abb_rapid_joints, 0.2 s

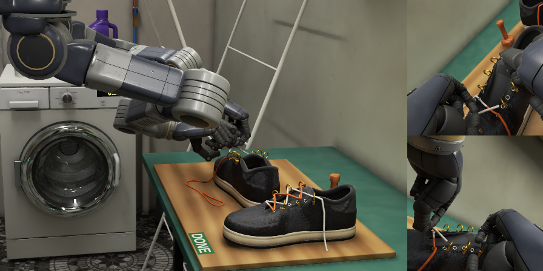R joints 9 71 -118 106 -3 -109 125, 483 -22 115, 63 -3 -78, 75 -24 62, 9, tips 18 30 106, 18 64 108, 6 43 74, -10 40 66, -21 39 59. L joints 39 70 -92 102 42 -60 51, 521 55 105, 5 -11 -99, -94 34 -8, 0, tips 18 -39 107, 19 -51 109, 7 -45 63, -10 -43 56, -22 -42 51. Torso joints 583. Base. Camera 113 -1385 526, 22 94 -25, 98 -22 3
T_ROB_R: MoveAbsJ [8.8,71.5,-117.7,106.2,-3.5,-109.4,124.6], vmax, fine, tool0;
T_ROB_R: g_MoveTo 9.3;
T_ROB_R: Set_thumb [17.6,29.6,106.4];
T_ROB_R: Set_index [17.5,64.3,108.2];
T_ROB_R: Set_middle [6.2,43.4,74.2];
T_ROB_R: Set_ring [-10.1,39.9,66.0];
T_ROB_R: Set_little [-21.5,39.3,59.2];
T_ROB_L: MoveAbsJ [39.2,70.1,-91.7,102.0,42.2,-59.9,51.3], vmax, fine, tool0;
T_ROB_L: g_MoveTo 0.0;
T_ROB_L: Set_thumb [17.7,-39.3,107.1];
T_ROB_L: Set_index [19.0,-51.5,108.6];
T_ROB_L: Set_middle [6.5,-44.7,62.8];
T_ROB_L: Set_ring [-10.1,-43.3,55.8];
T_ROB_L: Set_little [-21.9,-41.9,50.7];
Set_torso [582.7];
Set_base [0.0,0.0,0.0];

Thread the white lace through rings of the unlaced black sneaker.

T_ROB_R: MoveAbsJ [8.8,71.6,-117.6,106.2,-3.3,-109.3,124.4], vmax, fine, tool0;
T_ROB_R: g_MoveTo 9.6;
T_ROB_R: Set_thumb [17.6,28.7,106.8];
T_ROB_R: Set_index [17.4,64.2,108.1];
T_ROB_R: Set_middle [6.1,43.5,73.6];
T_ROB_R: Set_ring [-10.2,39.9,65.6];
T_ROB_R: Set_little [-21.2,39.3,59.2];
T_ROB_L: MoveAbsJ [39.3,70.1,-91.8,102.0,42.2,-59.7,51.1], vmax, fine, tool0;
T_ROB_L: Set_thumb [18.8,-47.9,102.8];
T_ROB_L: Set_index [21.3,-42.9,103.3];
T_ROB_L: Set_middle [6.5,-44.5,62.9];
T_ROB_L: Set_ring [-10.3,-43.5,55.7];
T_ROB_L: Set_little [-21.5,-41.9,50.6];
